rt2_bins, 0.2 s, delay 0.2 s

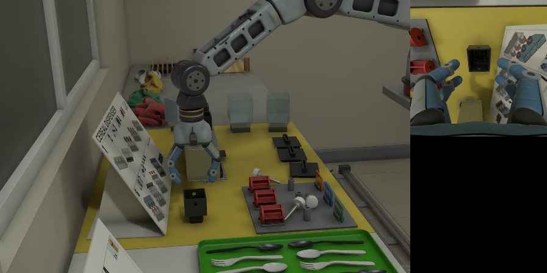R 935 234 122, 0 -1 -100, 100 2 0, 68, tips 18 -42 146, 18 42 146, -18 42 146, -18 -42 146. Base. Camera 973 1463 649, -5 -94 -33, -100 7 -4

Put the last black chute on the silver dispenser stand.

0 128 128 127 128 128 128 117 128 128 128 128 128 128 128 128 128 128 128 128 128 128 128
